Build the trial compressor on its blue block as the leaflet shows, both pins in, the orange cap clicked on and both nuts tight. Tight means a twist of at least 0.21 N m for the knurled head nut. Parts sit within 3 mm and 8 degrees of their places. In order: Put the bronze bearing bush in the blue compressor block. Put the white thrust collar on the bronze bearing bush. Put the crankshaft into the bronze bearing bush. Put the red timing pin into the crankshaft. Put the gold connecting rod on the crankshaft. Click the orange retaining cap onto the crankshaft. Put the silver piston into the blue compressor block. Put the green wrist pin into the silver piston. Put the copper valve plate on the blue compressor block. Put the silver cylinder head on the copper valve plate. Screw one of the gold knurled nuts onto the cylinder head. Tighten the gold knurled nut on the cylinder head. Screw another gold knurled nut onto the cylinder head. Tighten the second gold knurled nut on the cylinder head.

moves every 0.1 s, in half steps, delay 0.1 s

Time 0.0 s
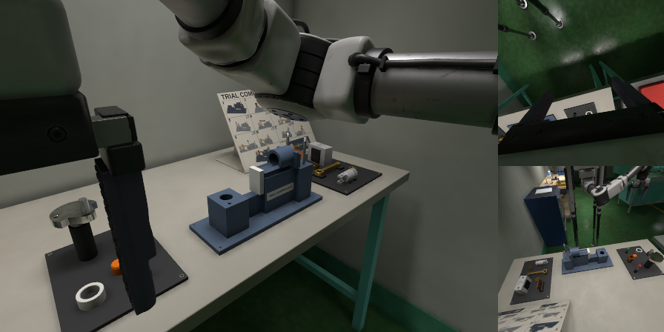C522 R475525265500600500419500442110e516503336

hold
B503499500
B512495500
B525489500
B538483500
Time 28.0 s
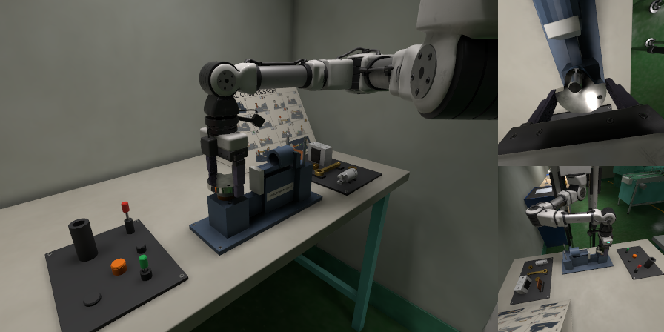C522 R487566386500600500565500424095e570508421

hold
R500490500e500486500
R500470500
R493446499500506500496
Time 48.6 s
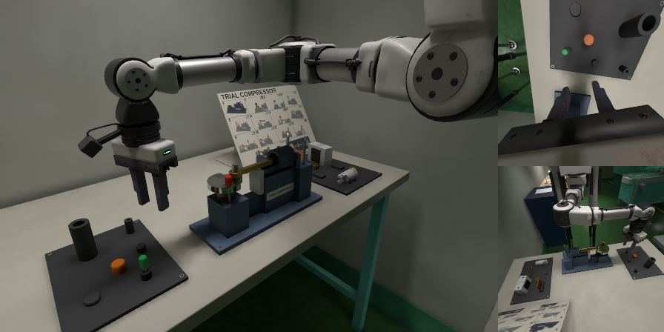C522 R451564361501600500411500545041e526501412

R435556451498486501500
R457570468500490500500
R479566487
R494546496
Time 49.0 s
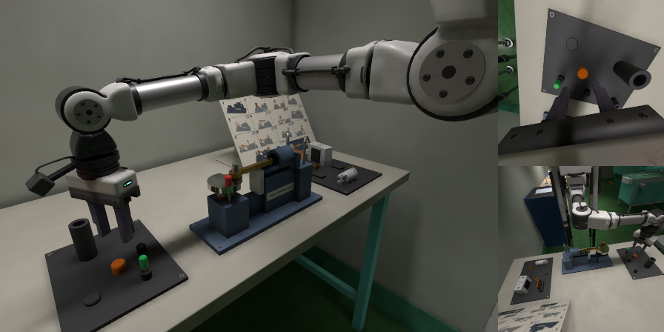C522 R438575351501600500406501535044e511507403

R500522500499500503500
R500510500
hold
hold
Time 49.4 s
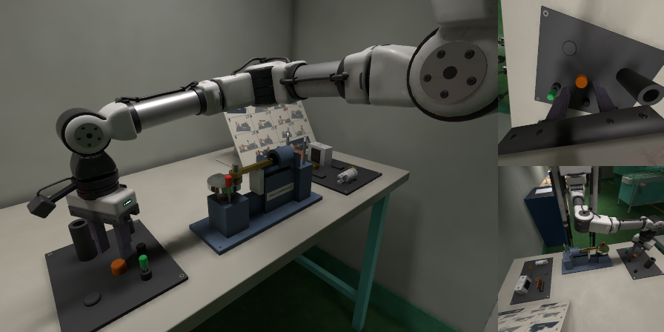C522 R437581351500600500406500534044e510511402

hold
R501520502e500504500
R501540502e499514498
R500546500e498520496
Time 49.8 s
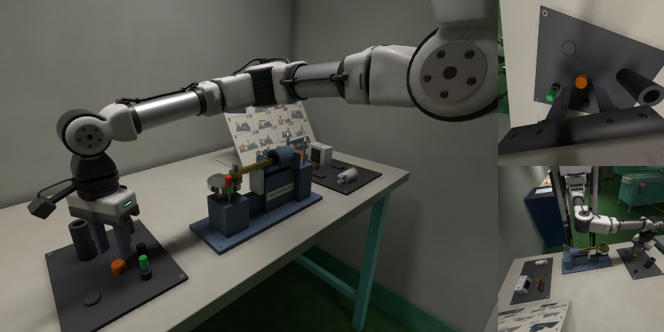C522 R437583351500600500406500534044e510511402

R500536500e501518497
R500522500
hold
hold
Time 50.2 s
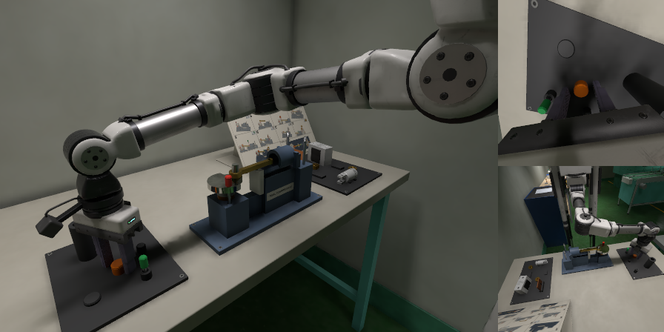C522 R437590351500600500406500534044e510515401

R500498500501500502469
hold
R500500500500500500500
hold
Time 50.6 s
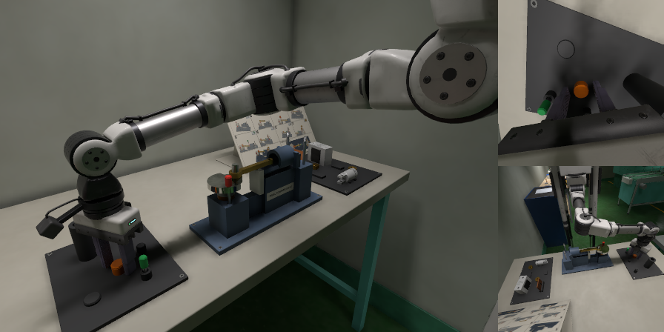C522 R437590351499600500406499534044e510515401

hold
hold
hold
hold
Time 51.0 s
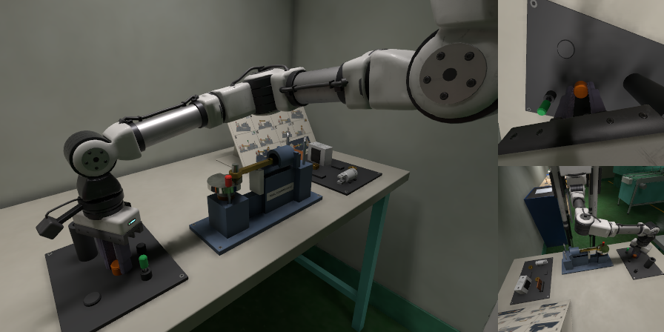C522 R437590351500600500406500534025e510515401

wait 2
R501478502
R504454505
R519432516500502500500e522464521
R537424528500504500500e540456533
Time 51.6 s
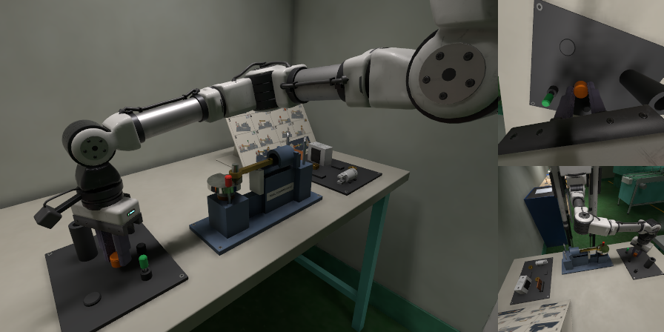C522 R438585351500600500406500534025e511513402

R556428542500508500500e559460543
R567438548499510498500e570468545
R573446552499510498500e578470543
R574446554499510498500e584468541
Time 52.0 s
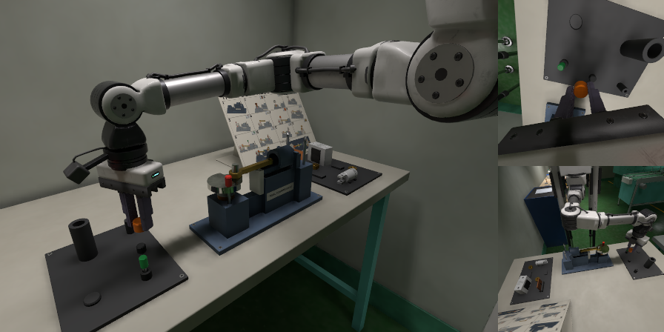C522 R449570360499600500408499540025e522505410

R575446556502510499500e586468536
R574446554499510498500e588468531
R574448554499510498500
R576448553499510498500
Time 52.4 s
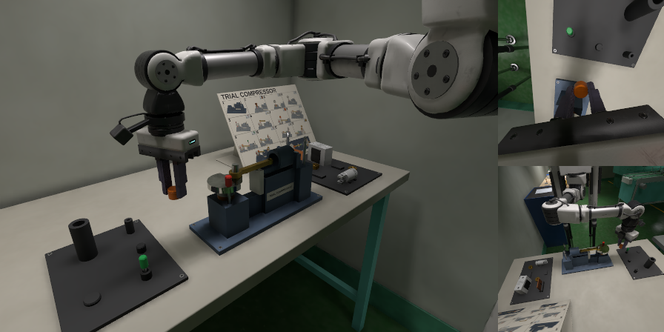C522 R465559371499600500411500546025e539499417

R576446553500510500500
R574446554502512499500e594472509
R574446554499512498500e594472502
R571452553499510498500e587476497
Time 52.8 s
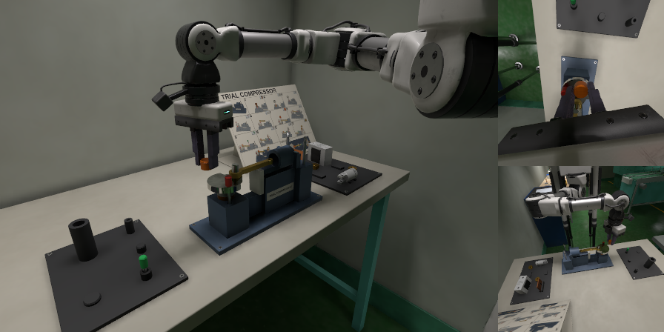C522 R480548382499600500415499553025e559494421

R562476546499508498500e578492496
R549504536499506498500e563504496
R530522520
R512524508
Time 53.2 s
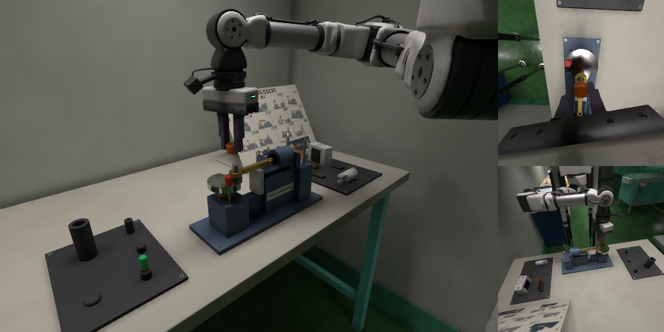C522 R492545390500600499418500557025e576492420

R500518500
R498510501
R498504501
R500502500
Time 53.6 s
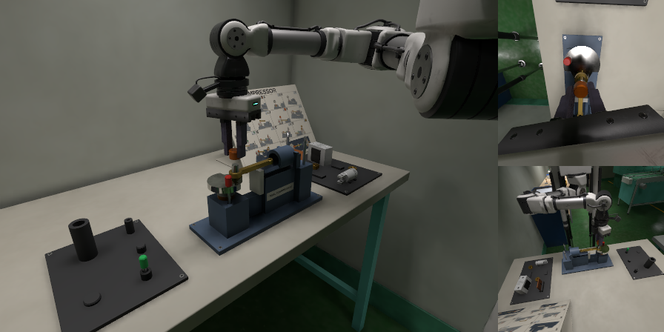C522 R492548391500600499418501557025e577493420

R500502500
hold
hold
hold
R499510498503500501500
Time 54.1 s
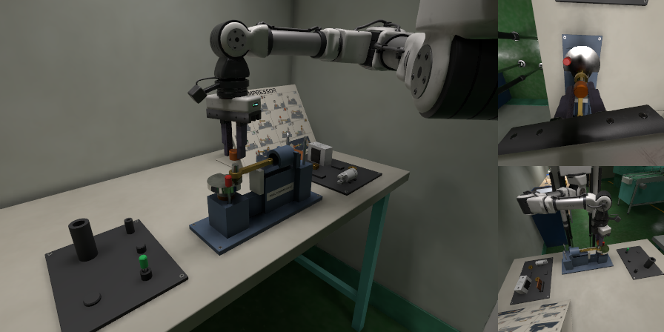C522 R492548391500600499418501557025e578494420

R499520498
R499526498
R500524500
R500522500
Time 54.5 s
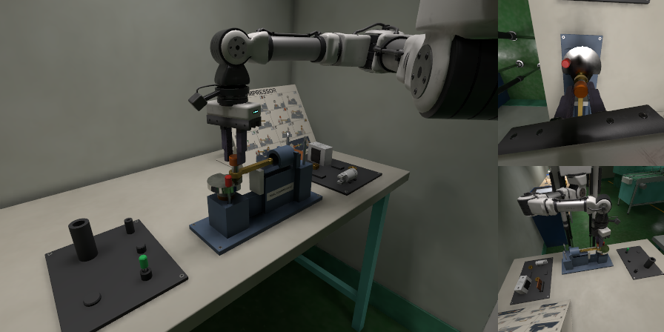C522 R492552390500600500418500557025e577495420

R500522500
R500520500
R500518500
hold
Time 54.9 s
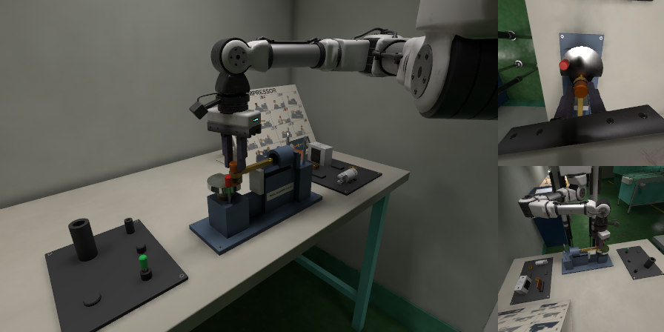C522 R492556391500600501418499557025e577497420

hold
R499504498
R499498498
R499496498
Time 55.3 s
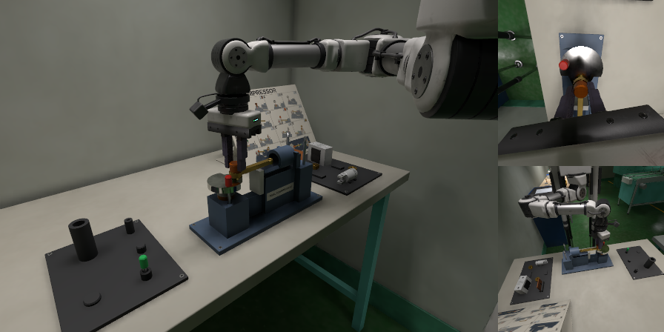C522 R492556391500600501418499557025e577498420

hold
hold
R500496500500500500517
hold
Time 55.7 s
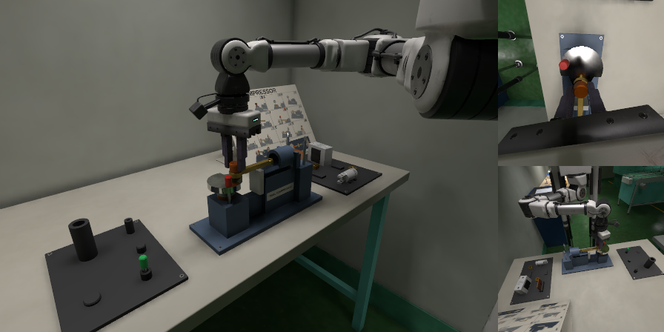C522 R492556391500600501418500557025e577498420

hold
hold
R500500500
hold
R500488500
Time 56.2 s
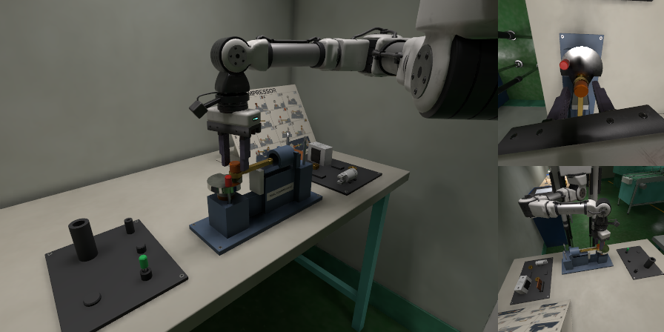C522 R492555391500600501418499557042e577497420

R500464500
R515444509500502500500e517468495
R535432522500504500500e546464490
R560448540498506501500e575478482
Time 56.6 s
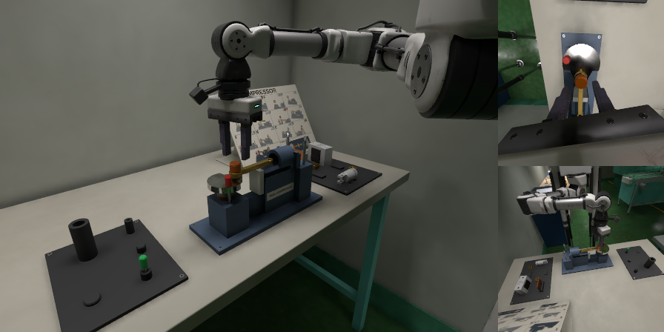C522 R494547392500600501418499558042e578494420

R580482553498506501500e598504475
R590512560499506498503e606516469
R593524563499508498500e601526463
R592526561499508498504e599526457
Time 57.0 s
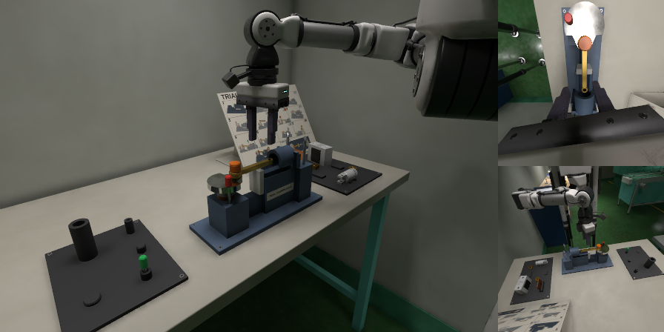C522 R510544403500600500421500561042e597493415

R592526561500508500500e592522451
R592524561502508499500e587518449
R592524561500508500500e579518446
R592524561499508498500e570518445
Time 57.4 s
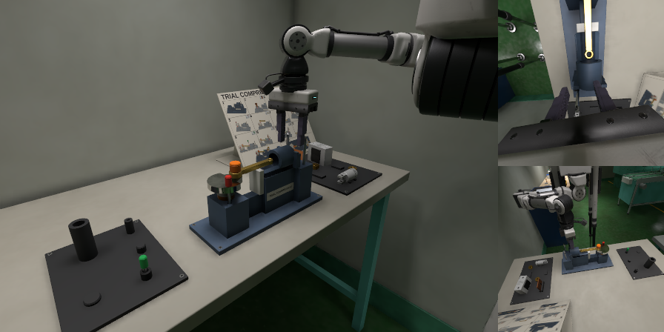C522 R529549415500600500425500566046e616498406

R593526563499508498500e563518448
R591524564502508499503e557516450
R591522564502508499500e549510450
R592526560500506500504e540512455
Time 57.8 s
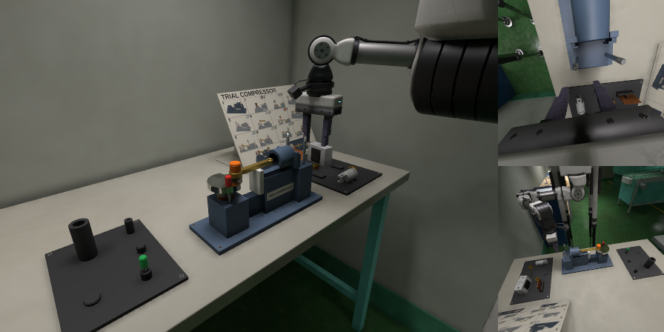C522 R548554428500600500428500570046e630502395

R591524562500506500500
R592524561499508498505
R592522561499508498500
R590530560500508500500e517510473
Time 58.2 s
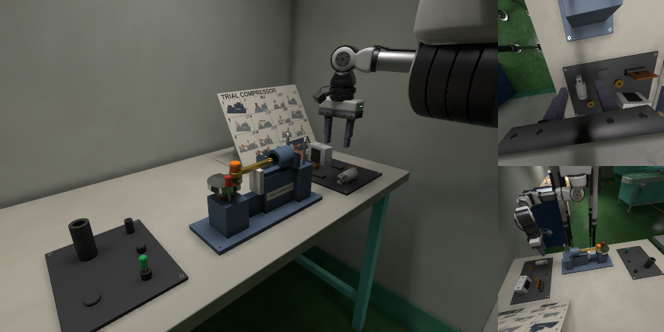C522 R567559441500600499432501573051e637505386

R585540560502508499500e513512479
R572556548502506499500e507522486
R548574532e504534490
R525572518500502500500
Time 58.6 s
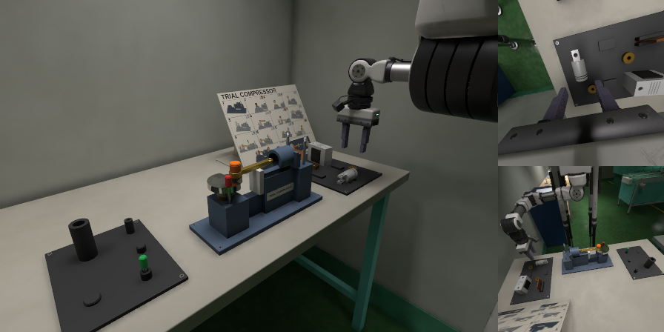C522 R583569451500600499435500576051e640508382

R508556508
R501534502
R499516498
R500504500
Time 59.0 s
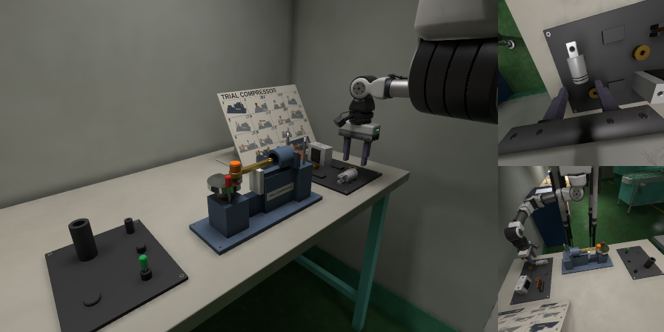C522 R585579453500600499436500577051e639514382

R500500500
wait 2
R500514500
R501528502502500499500
R501538502
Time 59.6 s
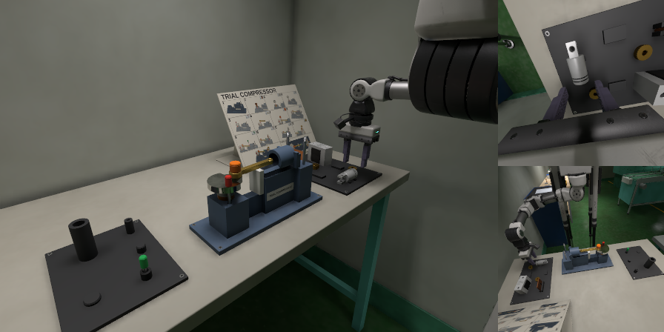C522 R585581453500600499436500577051e639515381

R500540500
R500534500e498508501
R500524500e497504503
R500512500
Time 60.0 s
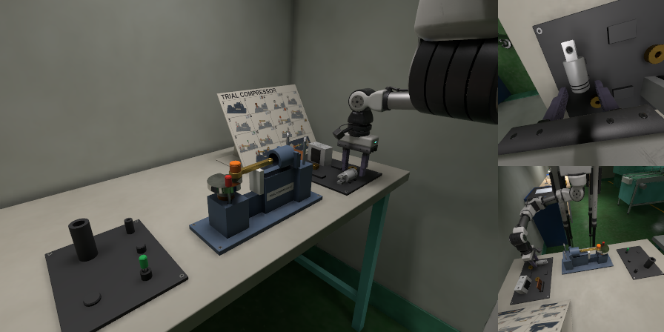C522 R585588453500600500436500577051e639518381

hold
hold
R500500500500500500470
hold
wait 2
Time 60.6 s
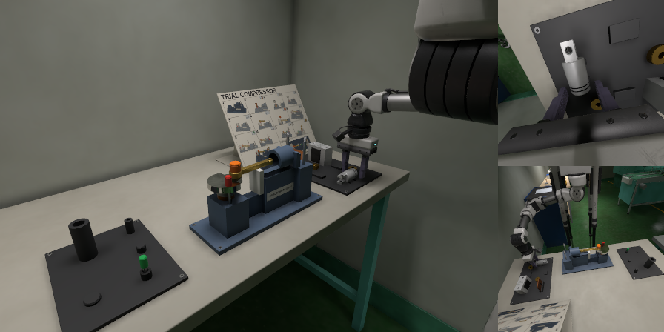C522 R585589453500600500436500577050e639519381

hold
hold
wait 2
R500474500
R495448498
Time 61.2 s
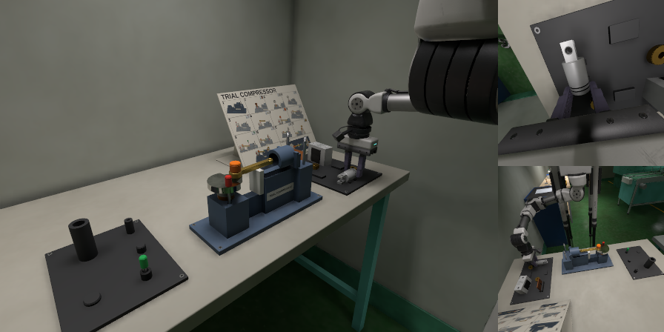C522 R585589453500600500436500577033e639519381

R474424489
R450416477e497460514
R428422467e488460524
R415434461e484468528
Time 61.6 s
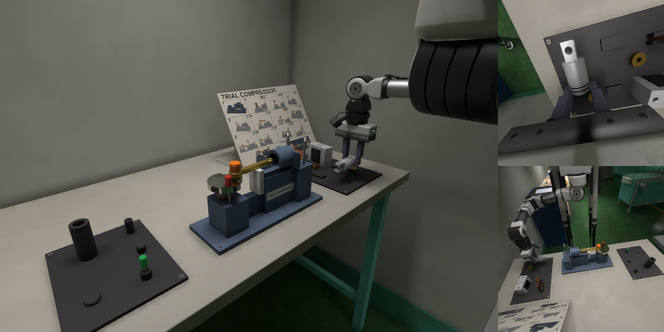C522 R580576451500600500436500577033e639513382

R407442458e474474537
R406442456
R408442456
R409446457
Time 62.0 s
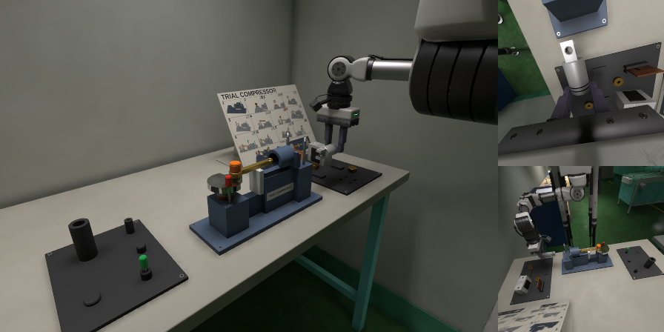C522 R562563443501600500436500577033e634507389

R418468463e460482540
R431492468
R457514481
R484524492
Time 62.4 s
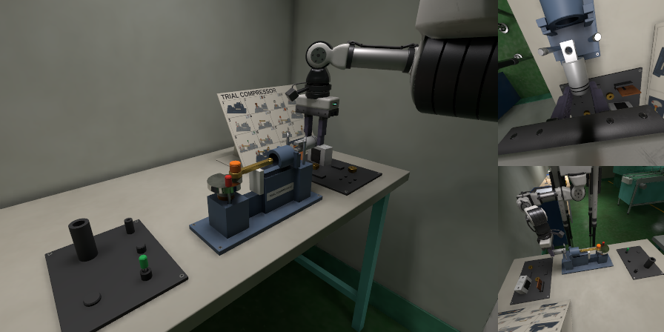C522 R545556435500600500436500577033e627503397

R498520501
R500510500
R500504500
hold
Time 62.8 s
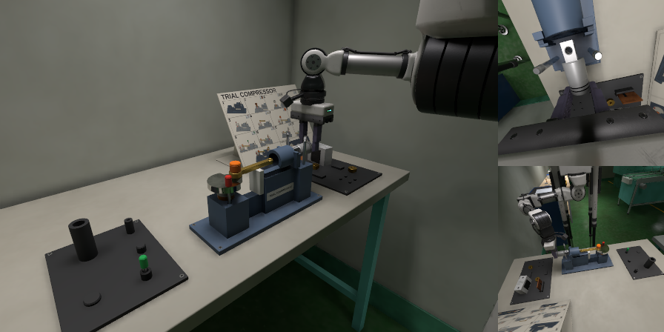C522 R543560434500600500436500577033e626506398

hold
R500500500
hold
R500500500
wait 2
R493500494
R484500487
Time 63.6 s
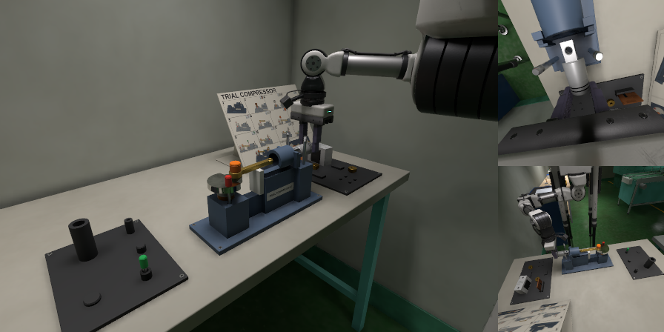C522 R543560434500600500436500577033e626506398

R477500481
R476500479
R477498481
R480498482
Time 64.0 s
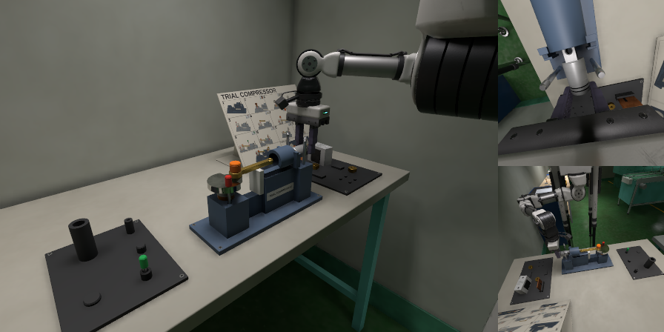C522 R539561431500600500436500577033e624507400

R481498484e489494509
R484500487e490494508
R491500493
hold
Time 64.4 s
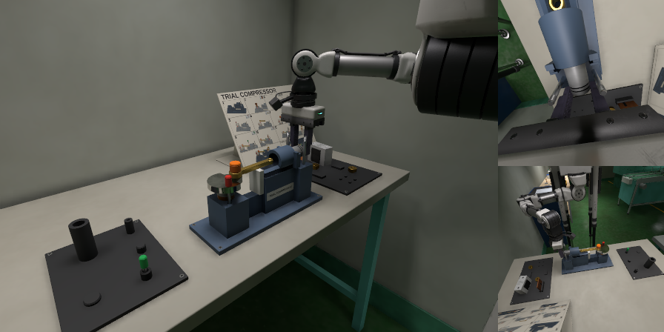C522 R535560427500600500436500577033e622506402

hold
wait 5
R500502500500500500511
hold
hold
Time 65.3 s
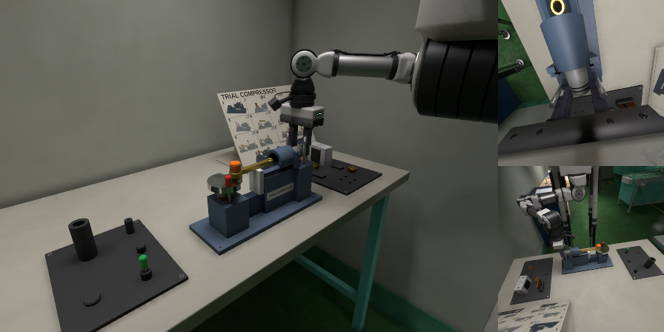C522 R535560427500600500436500577033e621506402

hold
hold
hold
R502500504497500503500
R507500506494500507500
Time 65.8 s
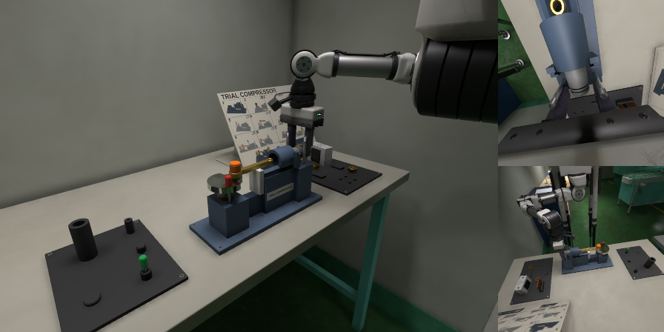C522 R535561427500600500436500577044e621506402

R510500509489500511500
R513500510488500513500
R513500510488500513500
R510500509490500513500
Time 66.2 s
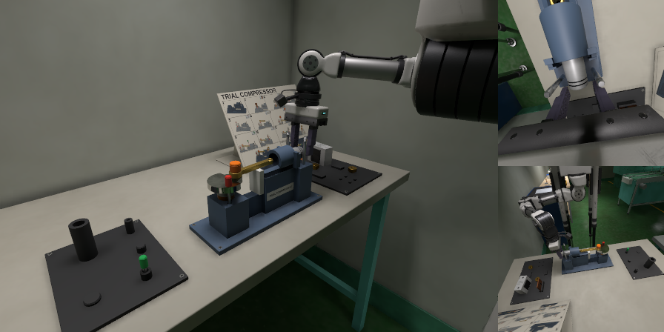C522 R537561429492599493436500577044e624510399

R508498508493500509500
hold
hold
hold
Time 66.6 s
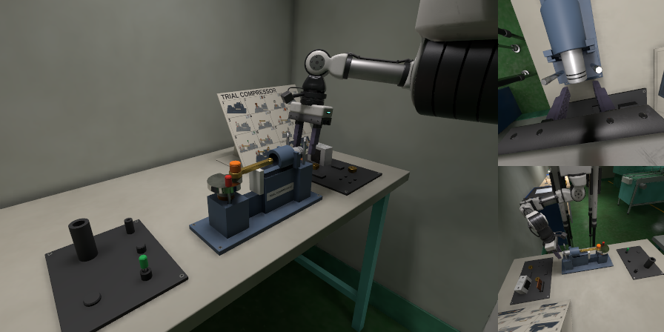C522 R538560430487598489436500577044e626513397

R500502500500500500460
R500500500500500500460
R500500500500500500460
hold
hold
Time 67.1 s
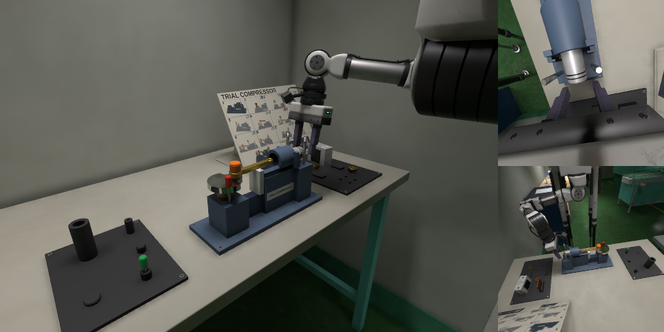C522 R538561430487598489436500577042e626513397

R500500500500500500466
hold
hold
R493500494
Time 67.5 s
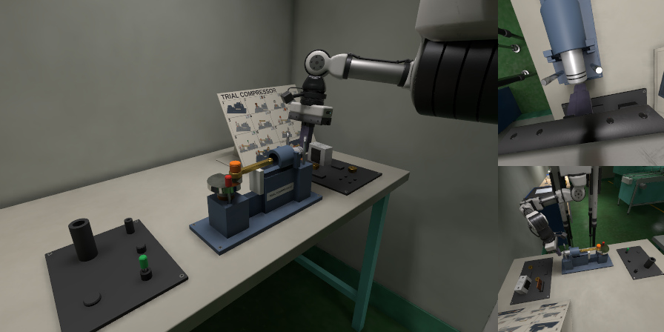C522 R538561430487598489436500577000e626513397

R483500485
R474500478
R470500475e487496512
R468500474e486494512
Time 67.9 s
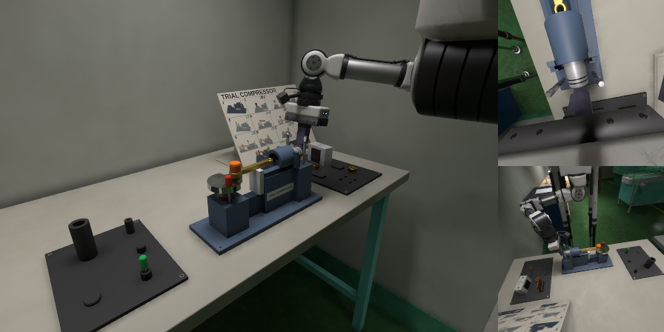C522 R535561427487598489436500577000e625513398

R470500474e484498513
R475502476e485500511
R481502484
R488500492
